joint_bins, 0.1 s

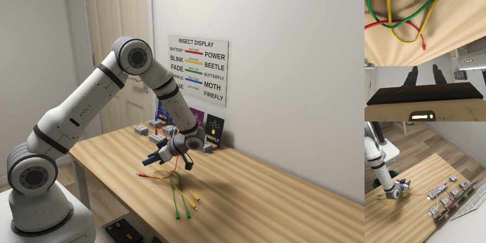R joints 15 43 108 41 78 22, 476 36 903, -35 76 -54, -90 -43 -1, 39. Torso joints 492. Base. Camera -136 -766 1465, 65 66 -37, 71 -71 -1

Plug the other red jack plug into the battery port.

126 133 129 130 123 124 61 128 128 128 128
